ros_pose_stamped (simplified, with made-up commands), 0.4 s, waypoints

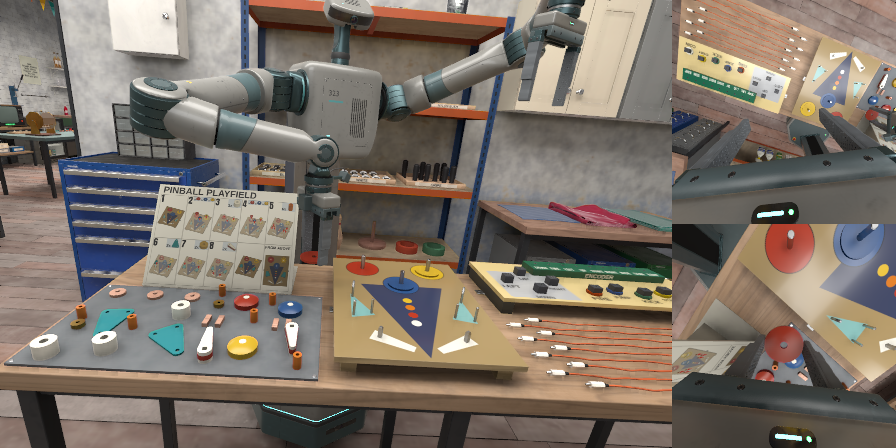R 429 -244 119, 0 0 -100, 100 8 0, 69. L 632 230 533, 0 0 -100, 0 -100 0, 128. Base. Camera 1130 -598 452, -82 48 -30, 48 87 7
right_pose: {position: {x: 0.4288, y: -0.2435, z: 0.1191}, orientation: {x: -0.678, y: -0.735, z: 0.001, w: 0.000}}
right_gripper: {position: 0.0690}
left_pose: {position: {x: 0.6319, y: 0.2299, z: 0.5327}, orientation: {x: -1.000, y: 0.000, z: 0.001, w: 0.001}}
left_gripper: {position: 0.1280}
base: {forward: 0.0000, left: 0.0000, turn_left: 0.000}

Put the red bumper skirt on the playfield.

right_pose: {position: {x: 0.4010, y: -0.0675, z: 0.1044}, orientation: {x: -0.678, y: -0.735, z: -0.001, w: 0.001}}
right_gripper: {position: 0.0591}
left_pose: {position: {x: 0.6317, y: 0.2316, z: 0.5326}, orientation: {x: -1.000, y: 0.000, z: 0.001, w: 0.000}}
base: {forward: -0.0001, left: -0.0001, turn_left: 0.000}
